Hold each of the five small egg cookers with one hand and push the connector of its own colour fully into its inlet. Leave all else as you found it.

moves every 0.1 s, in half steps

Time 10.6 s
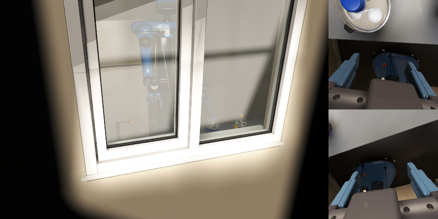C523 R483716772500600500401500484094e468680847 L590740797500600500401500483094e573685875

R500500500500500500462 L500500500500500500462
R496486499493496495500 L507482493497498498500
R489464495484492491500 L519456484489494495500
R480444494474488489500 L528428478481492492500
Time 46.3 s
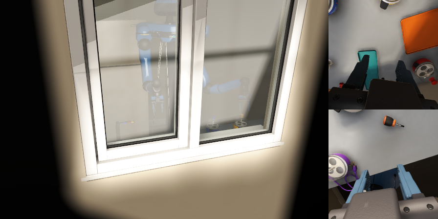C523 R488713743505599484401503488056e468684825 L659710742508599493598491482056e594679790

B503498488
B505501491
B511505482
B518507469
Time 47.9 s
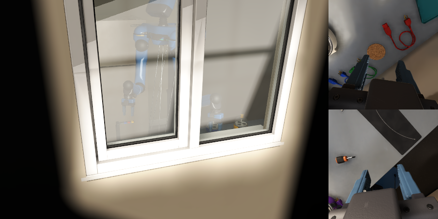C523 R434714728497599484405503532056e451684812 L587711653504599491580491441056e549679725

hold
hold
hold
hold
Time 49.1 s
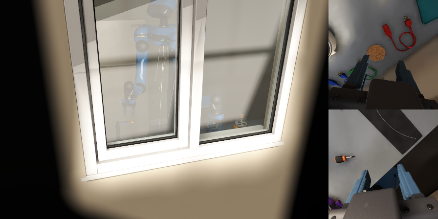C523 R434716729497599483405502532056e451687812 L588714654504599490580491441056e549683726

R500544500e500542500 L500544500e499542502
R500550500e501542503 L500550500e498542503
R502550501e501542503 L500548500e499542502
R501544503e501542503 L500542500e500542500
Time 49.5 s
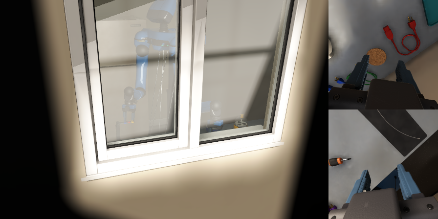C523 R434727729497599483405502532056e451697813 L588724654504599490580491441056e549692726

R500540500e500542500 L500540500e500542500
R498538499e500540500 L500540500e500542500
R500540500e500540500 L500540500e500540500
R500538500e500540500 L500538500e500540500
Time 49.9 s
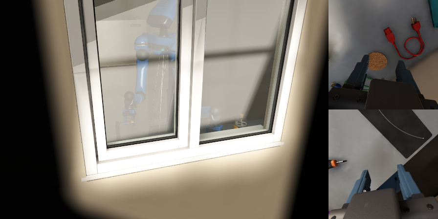C523 R434736729497599483405502532056e451706813 L588734654504599490580491441056e549701726

R500538500e500540500 L502538501e500540500
R500536500e500540500 L502536501e500540500
R500540500e500540500 L500540500e500540500
R500542500e500540500 L500542500e500540500
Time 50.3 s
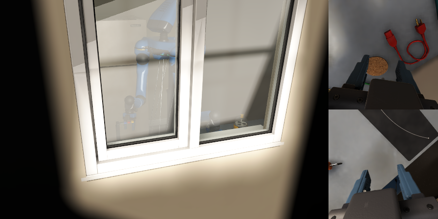C523 R434745729497599483405502532056e451715812 L588742654504599490580491441056e549710726

R499540502e500540500 L500538500e500540500
R499538502e500540500 L500538500e500540500
R502538501e500540500 L500538500e500540500
R502532501e499538497 L499532502e501540498
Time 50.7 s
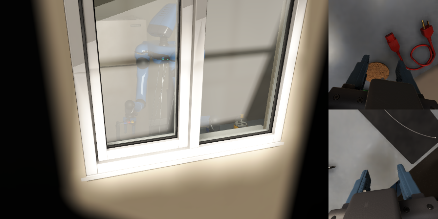C523 R434754729497599483405502532056e451724813 L588751654504599490580491441056e549719726

R500520500e499532494 L499520502e502532497
Re499516497 L500508500e501516498
hold
hold
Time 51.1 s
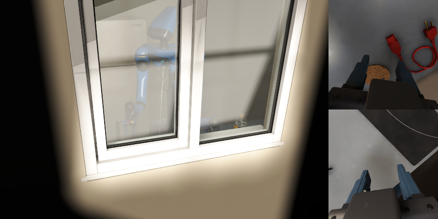C523 R434756729497599483405502532056e451728812 L588754654504599490580491441056e549723725

hold
hold
R500502500 L509506494505478503500
L522512486508454506500
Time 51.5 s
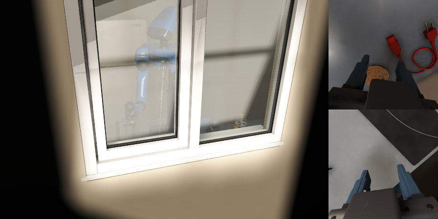C523 R434757729497599483405502532056e451728812 L588755654504600492584493446056e550722724

L530514482513438506500
L531516483515430506500
L529510486515436503500
L523506492512448501500
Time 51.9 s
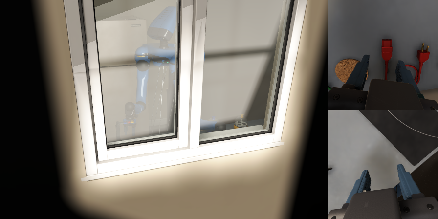C523 R434757729497599483405502532056e451728812 L595758650500600504600500492056e556716716

L512502496506470499500
hold
hold
hold
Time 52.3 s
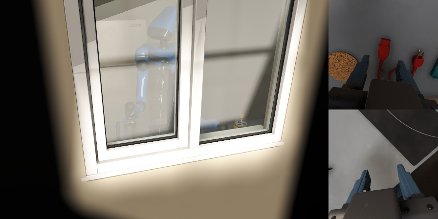C523 R434757729497599483405502532056e451728812 L597758649500600507600500505056e557714714

hold
hold
L498500499
L498500499
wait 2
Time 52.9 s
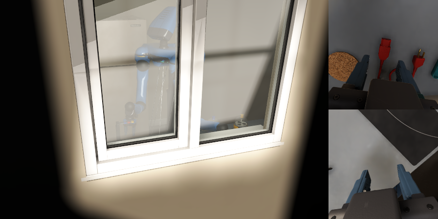C523 R434757729497599483405502532056e451728812 L596758649500600507600500505056e557714714

L501516498516500501493
L501532498530498502500
L502536497533498501500
L502534497530500502500
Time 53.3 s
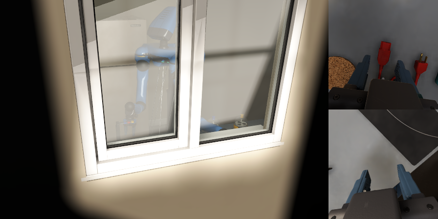C523 R434757729497599483405502532056e451728812 L597764649499597524600500506049e560706705

L501530503520502502496
L499528512507500500500
L499524512
L499518509
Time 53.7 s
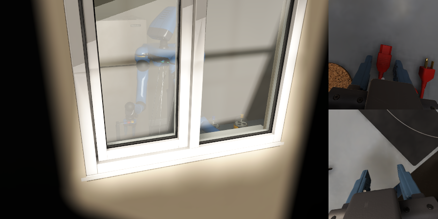C523 R434757729497599483405502532056e451728812 L597770650498594534600500506045e562701700

hold
L502504501
hold
L500500500500500500460
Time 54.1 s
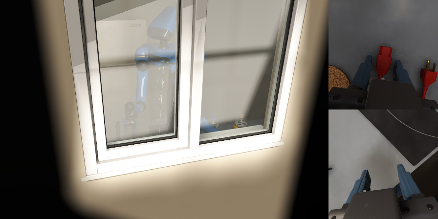C523 R434757729497599483405502532056e451728812 L597772651498594533600500506045e561701701

L499498502500500500460
L499498502500500500460
L500500500500500500462
L500500500
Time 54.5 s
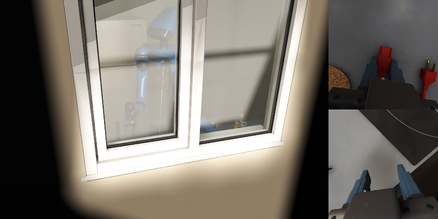C523 R434757729497599483405502532056e451728812 L597772651498594533600500506026e561701701

hold
hold
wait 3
R476484481499508502500 L502490497491500496500
R451468461498516503500 L505478493480500494500
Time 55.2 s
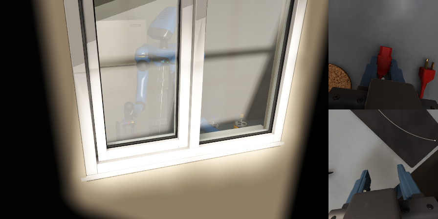C523 R431754726495598483407502536056e450727810 L597770650500596528600498506026e561703703

R432454450497522505500 L503466499474500492500
R420446447495526507500 L498454506471500489500
R416438449494528505500 L495442514468500487500
R414436455494528505500 L492428519466500486500
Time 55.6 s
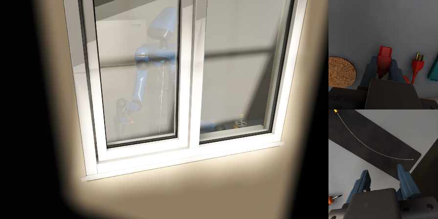C523 R413742715488597481416500554056e443720797 L597759652509599505599491507026e555716716

R413432461494526505500 L492412519460500487500
R411428463494526508500 L495396514458502488500
R410424469494528508500 L498384510456502486500
R411422474494528505500 L494378508454502485500
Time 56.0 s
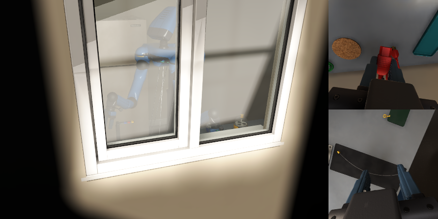C523 R394726707479596481429499570056e434709785 L595735655519594473598483510026e550724727

R410420482494526505500 L473390496460518484500
R411418487493526507500 L445410481470536484500
R412416493494526508500 L416442466485552483500
R415414497495526507500 L399472456496564481500
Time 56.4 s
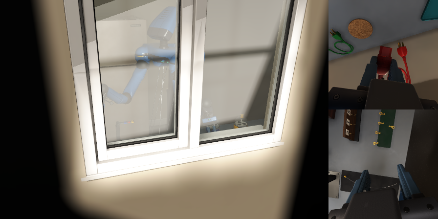C523 R374708704471594482445499583056e424696776 L581719650518585450594470484026e546726730

R417414503494526505500 L389486457502568480500
R418412509493526507500 L385490462502568480500
R418410516493526507500 L387478466496566478500
R423410520494526505500 L390464465492564477500
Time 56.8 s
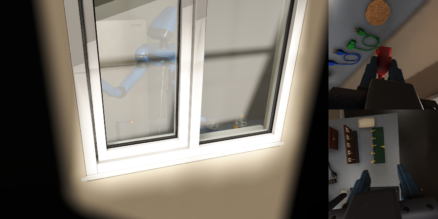C523 R356688706464592484463502593056e414681772 L556715641506583444568456442026e540725727

R434418522494522505500 L397444463487556476500
R446432521497518505500 L406424459480546479500
R469460513498512503500 L411414463476540481500
R489484505 L412410468476536481500
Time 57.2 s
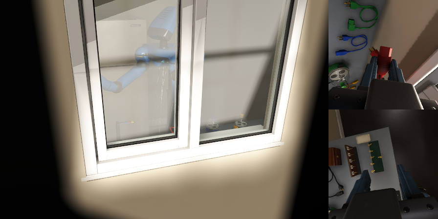C523 R346676710460590486474503596056e407670771 L535699633498574432536437431026e534722719

L411408474475536480500
L408408482474536482500
L405410490474534482500
L405408497473532483500
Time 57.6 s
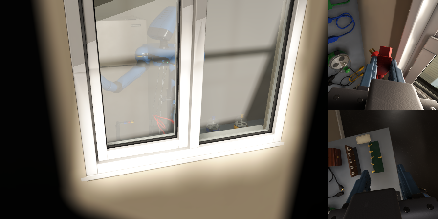C523 R346676710459590486474503596056e407670771 L515678629489560421507421439026e526716709

L406408505473532483500
R502500501 L406410513473532483500
L409410519471530485500
L410410525471530485500
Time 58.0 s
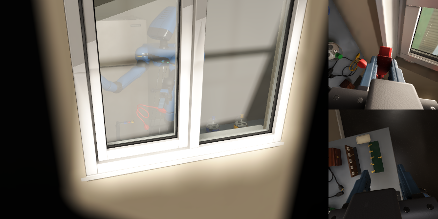C523 R346677710459590486473503596056e407670771 L494658632476545414484411458026e515710703

L411410533470530487500
L413408542469528488500
L415408548469526488500
L416414551470528487500
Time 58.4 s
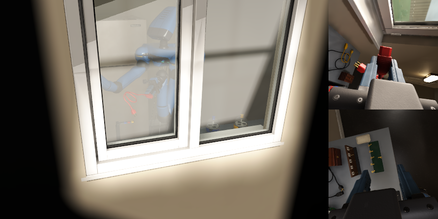C523 R346677710459590486473503596056e407670771 L474639641461528412467407484026e502702700

L408440555472532478500
L397474557476536468500
L391510556480540459500
L391536556483542454500
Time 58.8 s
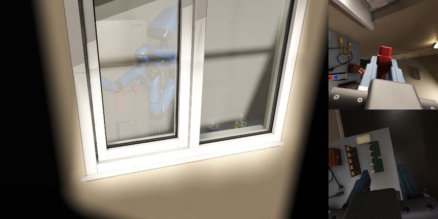C523 R346677710459590486473503596056e407670771 L451636653445527421443419513026e489699704

L394550558484542453500
L398552563483544451500
L402550571480546455500
L406550576478546458500
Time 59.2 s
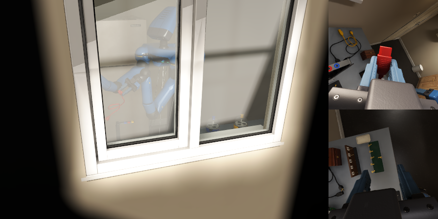C523 R346677710459590486473503596056e407670771 L428647667433539437428447545026e481702714

L411552582477546460500
L415552587477548460500
L423552590476550461500
L428552594473552465500
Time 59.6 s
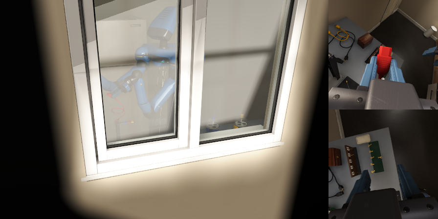C523 R346677710459590486473503596056e407670771 L410659686426551455439480577026e474704725

L441546585476546471500
L454536573480538476500
L475522546489524485500
L493508517
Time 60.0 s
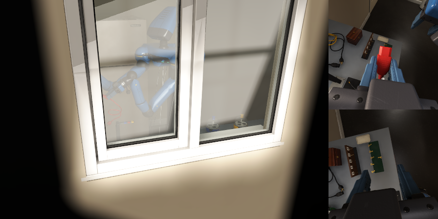C523 R346677710459590486473503596056e407670771 L401666699425558466458498591026e472706733

hold
hold
hold
hold
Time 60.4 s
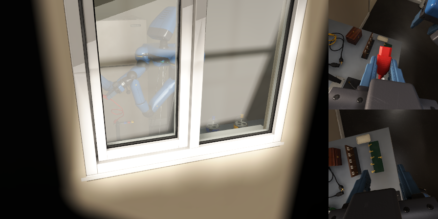C523 R346677709459590486473503596056e407670771 L401666699425558467458498591026e472706733

L502496501
hold
hold
hold
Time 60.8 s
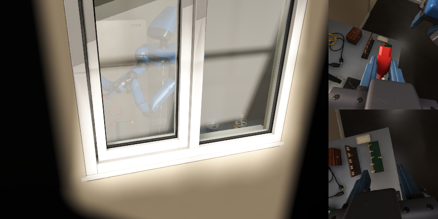C523 R346677710459590486473503596056e407670771 L401666699425558466458498591026e472706733

hold
hold
hold
hold
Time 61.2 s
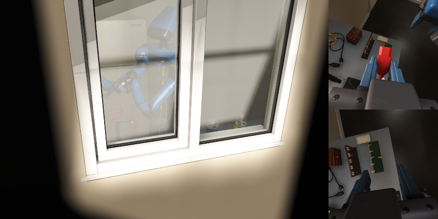C523 R346677710459590486473503596056e407670771 L401666699425558466458498591026e472706733

hold
hold
hold
hold
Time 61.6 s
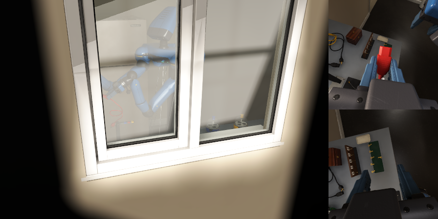C523 R346677710459590486473503596056e407670771 L401666699425558466458498591026e472706733

hold
hold
hold
hold
